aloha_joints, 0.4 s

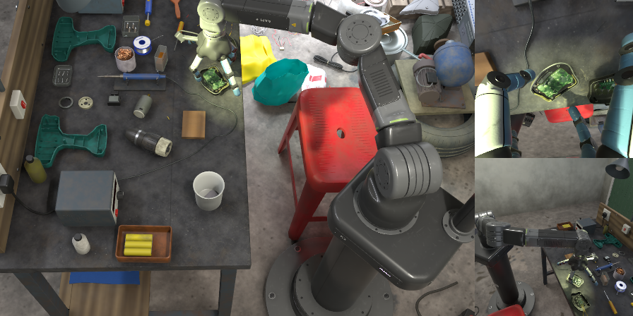R joints -54 -72 -105 67 112 -84 -52, 4 -613 57, 0 0 -100, -98 18 0, 84, tips 0 -50 147, 115 0 129, 0 50 146, -115 0 129. Camera 763 106 1293, -41 -32 -85, -68 73 5
[-0.946, -1.262, -1.830, 1.171, 1.956, -1.464, -0.901, 0.56, 0.000, -0.050, 0.147, 0.115, 0.000, 0.129, 0.000, 0.050, 0.146, -0.115, 0.000, 0.129]

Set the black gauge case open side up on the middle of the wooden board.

[-0.945, -1.283, -1.844, 1.181, 1.942, -1.438, -0.894, 0.57, 0.000, -0.050, 0.147, 0.114, 0.000, 0.130, 0.000, 0.050, 0.146, -0.115, 0.000, 0.129]
